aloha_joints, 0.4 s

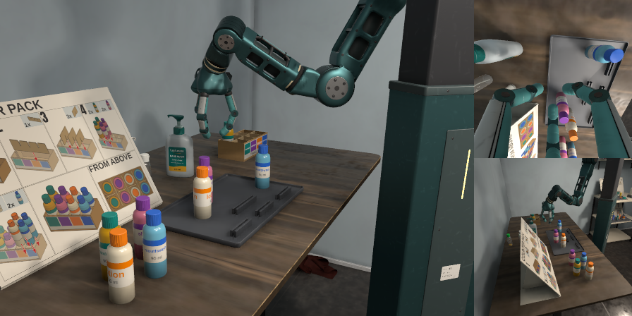R joints -78 20 103 -34 -97 -134, 232 402 156, 1 0 -100, -94 -34 -1, 38, tips 0 -27 153, 23 13 152, -23 14 152. Torso joints 699. Base. Camera -836 677 398, 92 -29 -27, -30 -95 1
[-1.353, 0.343, 1.804, -0.585, -1.695, -2.343, 0.25, 0.000, -0.027, 0.153, 0.023, 0.013, 0.152, -0.023, 0.014, 0.152, 0.699, 0.000, 0.000, 0.000]

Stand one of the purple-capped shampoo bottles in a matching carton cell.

[-1.559, 0.407, 1.697, -0.645, -1.745, -2.201, 0.25, 0.000, -0.027, 0.153, 0.023, 0.013, 0.152, -0.024, 0.013, 0.152, 0.699, 0.000, 0.000, 0.000]
